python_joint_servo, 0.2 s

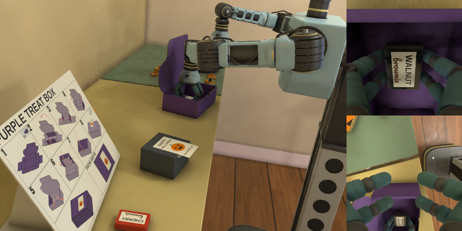R joints 69 77 -63 113 -92 98 40, 423 -356 1022, 0 0 -100, -99 10 0, 29, tips 19 -23 109, 19 23 109, -19 23 109, -19 -23 109. L joints 78 -4 -94 64 -99 82 63, 473 -79 895, -1 1 -100, 99 -10 -1, 44, tips 19 29 131, 19 -31 131, -19 -31 131, -19 30 131. Torso joints 733. Base. Camera 121 1229 1406, 27 -88 -40, -94 -33 8
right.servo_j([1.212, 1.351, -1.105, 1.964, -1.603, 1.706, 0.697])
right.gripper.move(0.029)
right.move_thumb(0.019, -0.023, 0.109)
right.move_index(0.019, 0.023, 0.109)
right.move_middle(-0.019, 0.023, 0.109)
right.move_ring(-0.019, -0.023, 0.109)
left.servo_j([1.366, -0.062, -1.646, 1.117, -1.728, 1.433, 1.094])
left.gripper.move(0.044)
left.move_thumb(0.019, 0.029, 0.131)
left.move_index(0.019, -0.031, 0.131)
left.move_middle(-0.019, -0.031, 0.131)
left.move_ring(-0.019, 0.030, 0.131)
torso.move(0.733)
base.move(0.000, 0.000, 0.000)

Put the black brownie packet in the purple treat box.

right.servo_j([1.211, 1.353, -1.105, 1.964, -1.602, 1.705, 0.695])
right.move_thumb(0.019, -0.022, 0.108)
right.move_middle(-0.019, 0.022, 0.109)
right.move_ring(-0.019, -0.022, 0.109)
left.servo_j([1.327, -0.077, -1.673, 1.080, -1.754, 1.384, 1.081])
left.gripper.move(0.030)
left.move_thumb(0.019, 0.021, 0.129)
left.move_index(0.019, -0.017, 0.128)
left.move_middle(-0.019, -0.018, 0.128)
left.move_ring(-0.019, 0.018, 0.128)
